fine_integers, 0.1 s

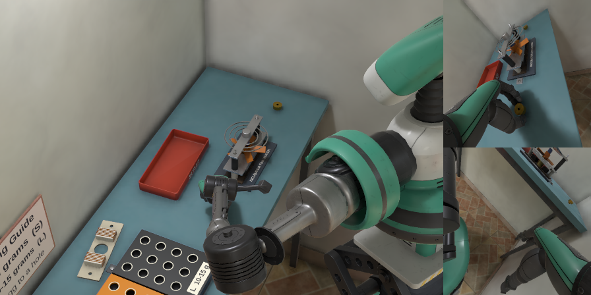R 262 -200 693, 0 0 -100, 70 71 0, 96, tips 15 -12 123, 21 106 124, 4 106 125, -12 107 122, -28 104 102. L 358 299 819, 1 0 -100, -87 49 0, 29, tips 15 -24 124, 24 -68 125, 6 -68 126, -10 -41 60, -22 -40 54. Base. Camera -554 938 2123, 59 -41 -70, -57 -82 0
26170,-19976,69331,11959,28995,-38,9600,1500,-1205,12306,2111,10566,12424,401,10634,12532,-1249,10670,12162,-2810,10438,10221,35782,29937,81907,-15817,27072,-8,2890,1473,-2435,12447,2390,-6820,12544,570,-6830,12567,-982,-4137,6008,-2178,-4043,5433,0,0,0

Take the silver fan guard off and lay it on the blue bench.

26144,-19993,69311,11960,28997,-36,9600,1492,-1201,12307,2112,10562,12425,393,10631,12533,-1256,10666,12164,-2816,10434,10224,35789,29939,83377,-15816,27070,-11,2931,1517,-2467,12449,2388,-6816,12545,654,-6884,12566,-982,-4137,6408,-2091,-3952,5689,6,-8,-2
